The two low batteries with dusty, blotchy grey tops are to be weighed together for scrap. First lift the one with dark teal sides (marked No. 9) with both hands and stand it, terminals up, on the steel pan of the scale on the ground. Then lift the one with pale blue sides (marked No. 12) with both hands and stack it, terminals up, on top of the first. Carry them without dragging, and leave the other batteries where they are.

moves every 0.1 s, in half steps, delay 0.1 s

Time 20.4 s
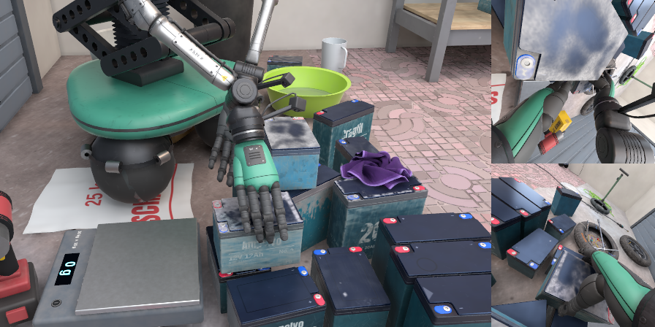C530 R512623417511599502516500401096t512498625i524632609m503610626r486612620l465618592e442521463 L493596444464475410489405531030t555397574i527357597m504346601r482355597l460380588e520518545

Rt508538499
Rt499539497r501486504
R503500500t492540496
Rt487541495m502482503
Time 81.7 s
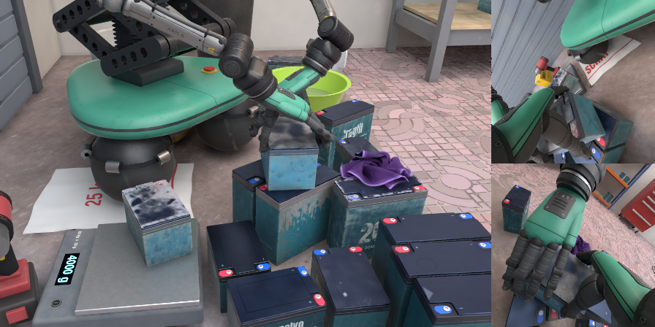C530 R522604450499600507598499518096t509499624i523622617m505609628r486620617l463622587e427514445 L527606472507597479598497517096t515512623i524374613m504373621r485373613l461380589e532517553

Rt505537499
Rt504533499m501478503
Rm501475503 L500498500
R501500506t503529499
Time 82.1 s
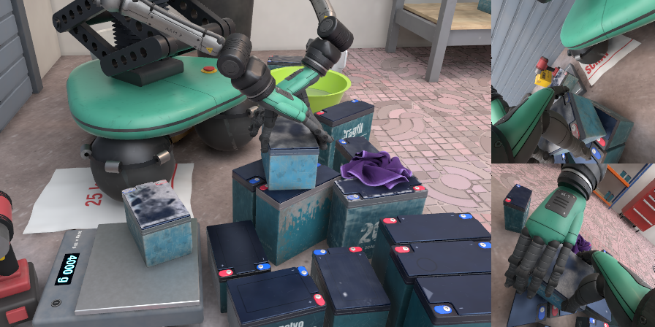C530 R521604450499600507598500518096t510506626i523622616m506614626r486620617l463622587e426514445 L527606472507597479599497517096t515512623i524374613m504373621r485373613l461380589e532517553

Ri499501499
Ri499503498
L500500500
hold
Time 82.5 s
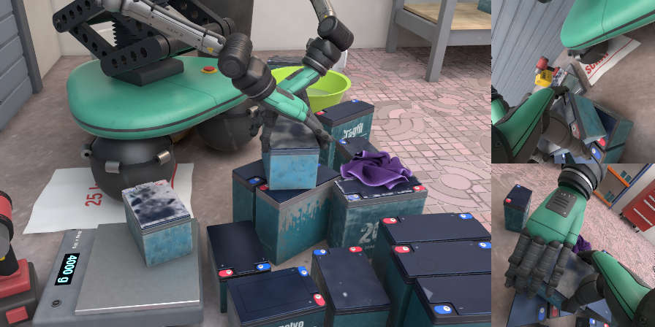C530 R521604450499600507598500518096t510506626i522624615m506614626r486620617l463622587e427514445 L527606472507597479598497517096t515512623i524374613m504373621r485373613l461380589e532517553

Li499507505m500508503r501504502
Lm500516506
Li499507504m499516505
Lt500499500i499504502m499516504
Lt501496501i499503502m498516503
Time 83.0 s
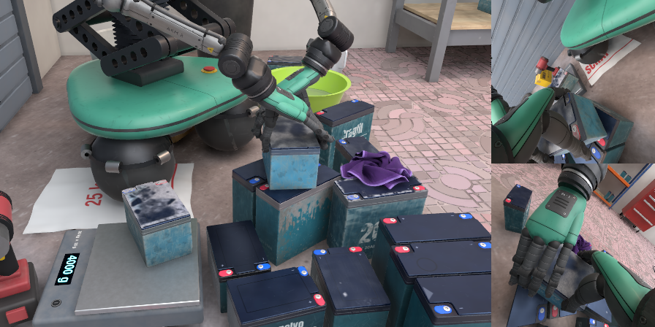C530 R522604450499600507598500518096t510507626i522625614m506615626r486620617l463622587e427514445 L527606472507597479598497517096t515513623i523380617m504387626r486376614l461380589e532517553

L502500501t503496501i499499499m499516502
Lt504497501i499495497m501516502
Lt505498501i500497498
R498500503 Lt506498501i501500500
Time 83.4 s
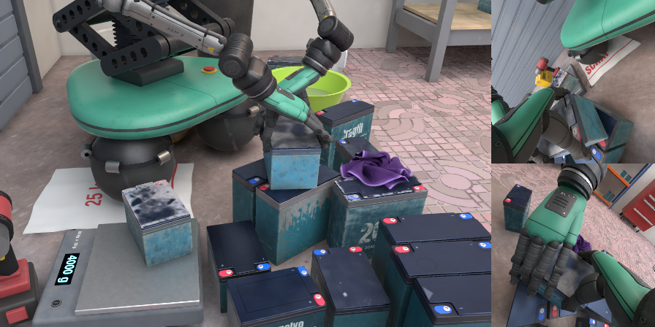C530 R522604450498600507598500518096t511508626i522625614m505616625r486620617l463622587e427514445 L527606472506597478599497517096t516513622i522380618m503395627r486376615l461380589e532517553

Lt506496502
Lt504494502i500502501m500512501
Lt502493502
Lt500492502m500511501
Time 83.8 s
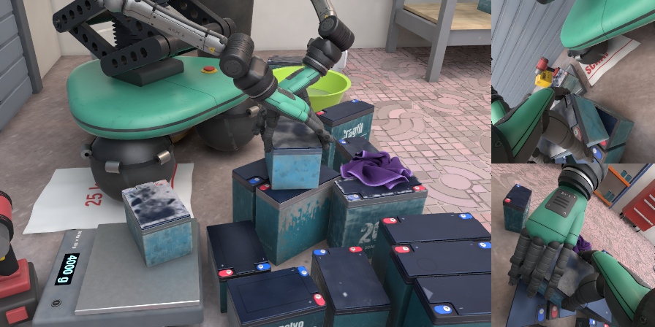C530 R522604450498600507598501518096t511509626i522626614m505617625r486620617l463622587e427514445 L527605472506597478599497516096t518517621i523381618m504396628r486376615l461380589e532517553

Lt497507497l502499499
Lt501503500
Lt504501500m500509501
Lt507496502
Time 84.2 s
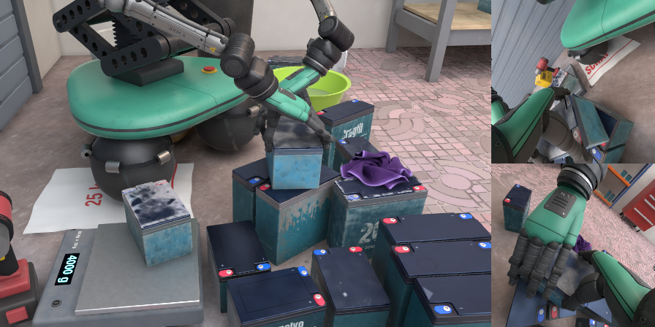C530 R522604450498600507598501518096t511510626i522626614m505618625r486620617l463622587e428514445 L527606472506597479599498517096t515520620i522382618m504399628r486376615l463379588e532517553

Lt506498501m500506501
Lt505499501m500507501
Lt505499501
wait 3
Ri500489507r501488505
Rr501485506
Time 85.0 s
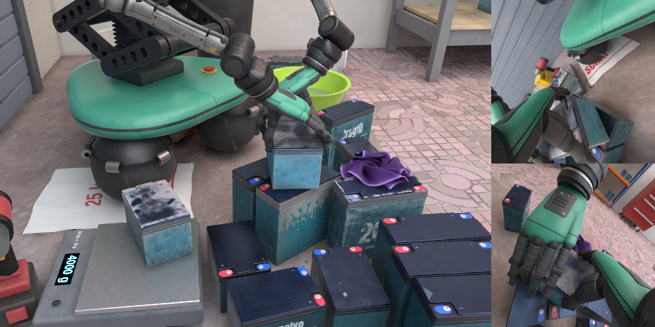C530 R522604450498600507598501518096t512511626i522626613m505619625r486620617l463622587e428514445 L527605472506597479599497516096t519524619i522382618m504400629r486376615l463379588e532517553

Ri500491506r499485505
Rt500527498i500494504m502472504r496484505
Rm502474504r496484505
Rt499529498r497484504
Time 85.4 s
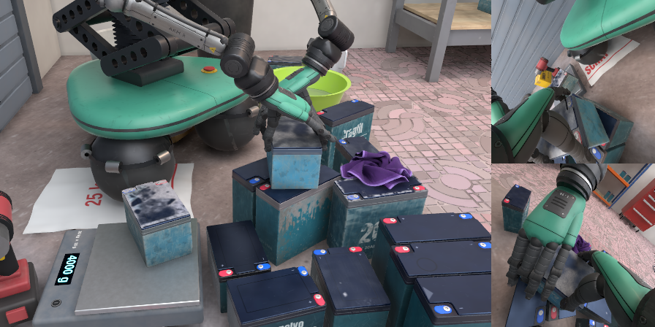C530 R523604450499600507598500518096t513508626i521623616m504616626r485613620l463622587e428514445 L527605472506597479599497516096t519524618i522382618m505400629r486376615l463379588e532517553

Ri502496502r497484504
Rm504475503r495484504
Rt498529498
Ri502497502m505476504r497485504
